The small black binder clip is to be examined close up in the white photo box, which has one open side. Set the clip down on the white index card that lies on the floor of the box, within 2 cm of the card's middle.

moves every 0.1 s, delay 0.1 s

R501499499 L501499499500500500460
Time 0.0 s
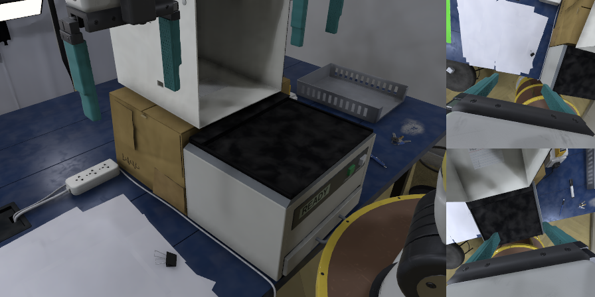C534 R546563447500600500572500569110e619489398 L470558364500600500572500569110e546489319

L501505501501504501460
L500514504503509502460
L499520506504513503500
R501500500 L498523507505516504460
L498524508505517504473
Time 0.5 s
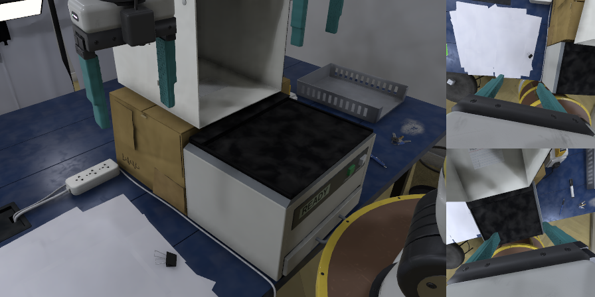C534 R546563447500600500572500569110e619489398 L469565366497600504582500557074e547489318

L499524508506517503500
L499524508506517503500
L499524508506517503500
L499524508506517502500
L500524508507516502500
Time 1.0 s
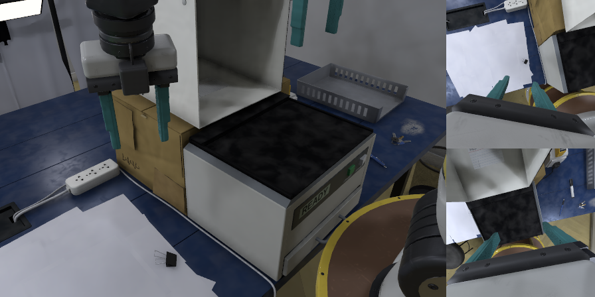C534 R546563447500600500572500569110e619489398 L468578371495599516596500527058e546489318

L500524508507516502500
L500523508506517501500
L500524508506517500500
L500524508507517500500
L501524508507517500500
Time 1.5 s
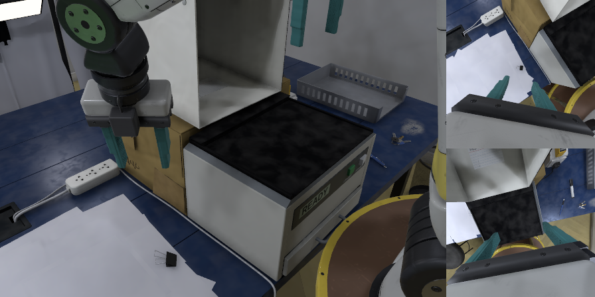C534 R546563447500600500572500569110e619489398 L467594376502595530600500492058e538491321

L501523508506517499500
L501523508506517499500
L501524507507517499500
L501524507507517498500
L501524507506517498500
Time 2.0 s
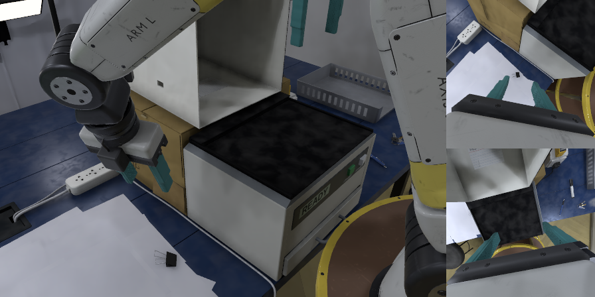C534 R546563447500600500572500569110e619489398 L467607381517591538592500460058e524497325

L502524507505516497500
L502523507505516497500
L502523507505517497500
L501524506505517496500
L502524506505517496500
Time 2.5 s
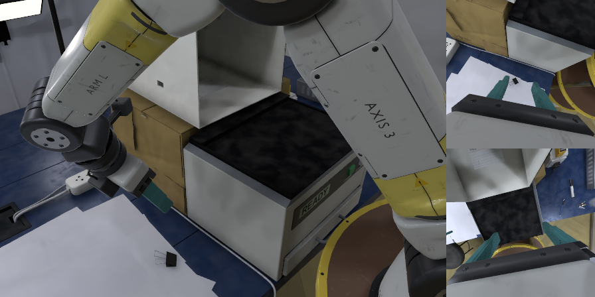C534 R546563447500600500572500569110e619489398 L467619384533586539577500436058e510505328

L502524505505516496500
L502523505504516495500
L502523505504517495500
L502524506504517495500
L501524505503516495500
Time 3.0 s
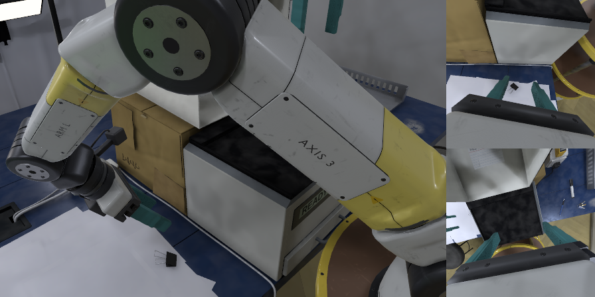C534 R546563447500600500572500569110e619489398 L468634388554578531549500413058e490525334

L501523505502517495500
L502523505502517495500
L502524505502516494500
L501524504501516494500
L501521503501515495500
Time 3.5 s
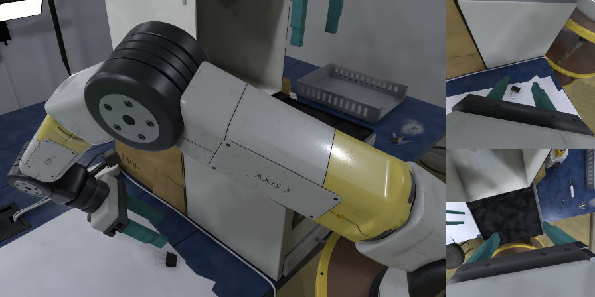C534 R546563447500600500572500569110e619489398 L468647390569571516522500403058e481542341

L501518503501513496500
L501512502500509497500
L502504501500504499500
hold
L501499499
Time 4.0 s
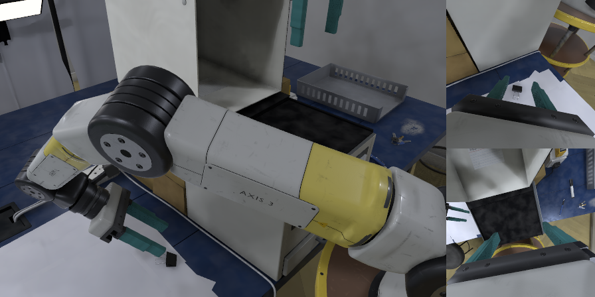C534 R546563447500600500572500569110e619489398 L468653391574567504505500400058e477556349

hold
L502506500
L504516501
L506522501500499500500
L507524501
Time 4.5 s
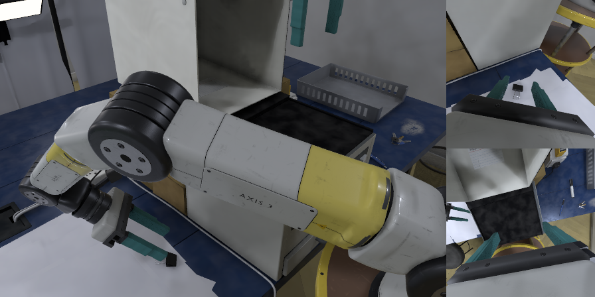C534 R546563447500600500572500569110e619489398 L469658392574567504506500400058e476558349

L506521501
L505517501500500501460
L503510500500499501460
L502505500500499500460
L501502500500500500500
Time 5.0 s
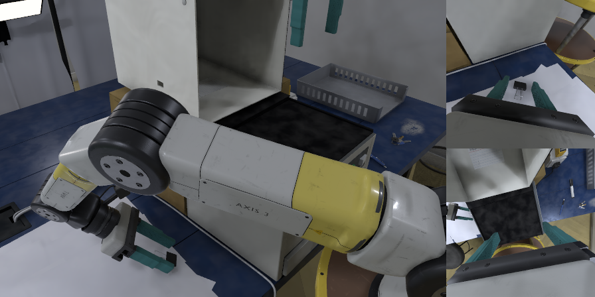C534 R546563447500600500572500569110e619489398 L471668392574567505507500400058e475565349

hold
L501499500500500500463
hold
hold
hold
L501499499
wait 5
L502498500
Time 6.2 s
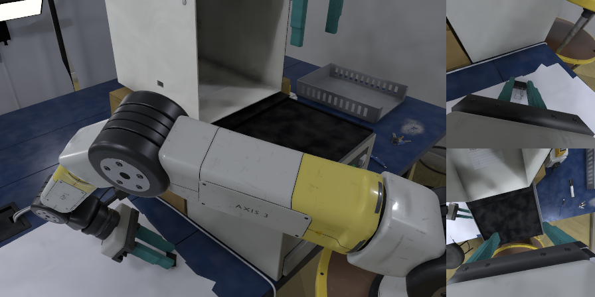C534 R546563447500600500572500569110e619489398 L471668392574567505507500400032e475565350

hold
hold
R503499501 L502496499500499501500e502497503
R511499506 L505483498500495501500
R521499512 L509468497500489500500
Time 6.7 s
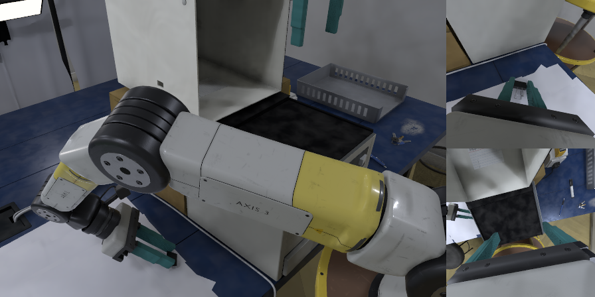C534 R546563448500600500572500569110e620489398 L471666392574567506508500400032e475563350

R528500517 L512457496500485500500
R531500521 L513450497501482500500
R529500519 L513448499501481500500
R523500515 L512449500500481499500
R513500508 L511450502500482499500e527455481
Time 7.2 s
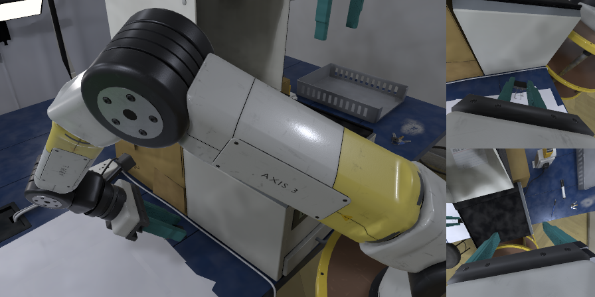C534 R561563458500600500572500569110e625489397 L478639391567567531542500409032e485532333

L511452504500482500500e531457484
L512453506500481500500e533459484
L513455508501481499500e535463485
R501499500 L514458510501482499500
L515461513500482500500
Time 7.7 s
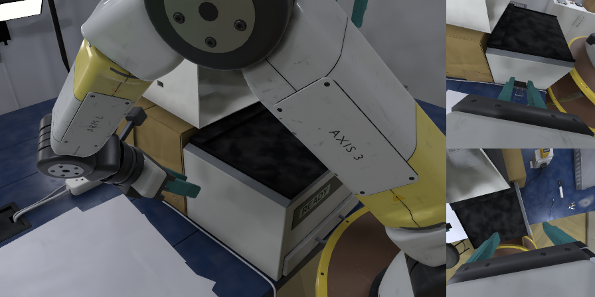C534 R562563459500600500572500569110e625489397 L484616394553567551569500428032e501513326

L517464516500481500500
L520468519501481500500
L522473522501482500500
L523477525500482500500
L523481528500481500500
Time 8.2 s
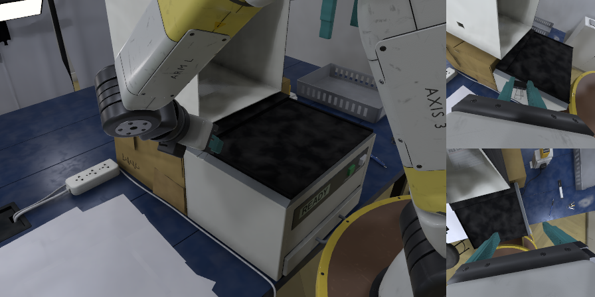C534 R562563459500600500572500569110e625489397 L494599405532567567590500456032e524497322

L523485530501481500500
L522489532501481500500
L519492534500481500500
L515494536500482500500
L512496536501482500500
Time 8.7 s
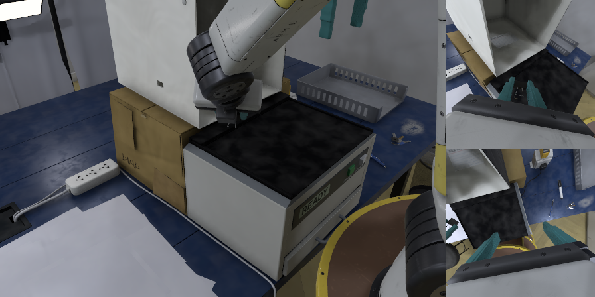C534 R562563459500600500572500569110e625489397 L505593423507567574600500491032e542490321

L507497531501485501500
L503498526500488501500
L500498525500489500500
L500499522501490500500
L499499518501492500500
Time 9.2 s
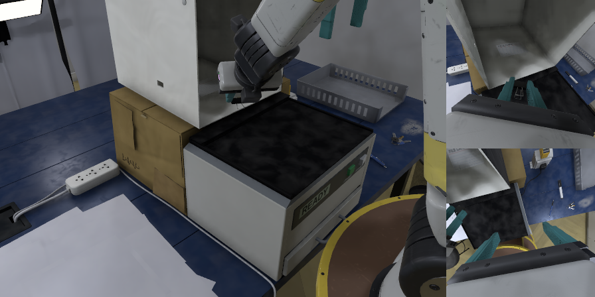C534 R562563459500600500572500569110e625489397 L507593440486567573598500518032e541490327

L497499516500493500500
L497500515500494500500
L497500515500494501500
L497499515500493501500
L495499518501493500500
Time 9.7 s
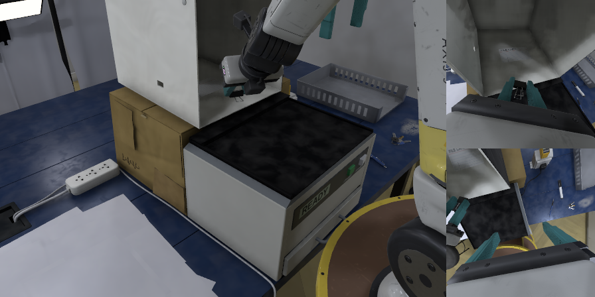C534 R562563459500600500572500569110e625489397 L505593449479567571596500529032e544490336

L490500526501491500500
L486502532500489500500
L484503536500488501500
L478504540501488501500
L475504541501489501500
